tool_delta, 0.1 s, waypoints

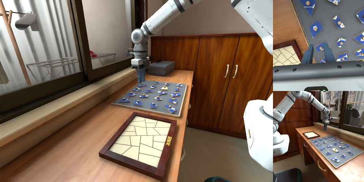R 21 215 692, 1 100 -1, 56 0 83, 26. Camera 369, -1 37 93, 100 3 0

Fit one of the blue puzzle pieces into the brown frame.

R526490577500502500500
